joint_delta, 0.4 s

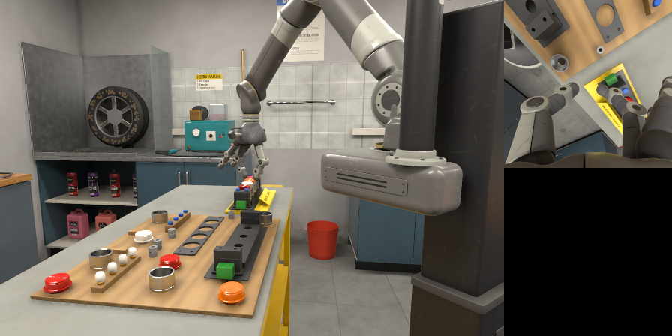R joints -1 33 4 102 -16 50 -18, 616 43 168, 3 0 -100, 98 20 3, 31, tips 0 -28 176, 30 125 157, 0 26 178, -30 125 157. Torso joints 859. Base. Camera -388 689 369, 83 -54 -15, -55 -84 -1

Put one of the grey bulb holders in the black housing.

R503583551443464470382499t500500500i500500500m500500500r500500500 B500500500
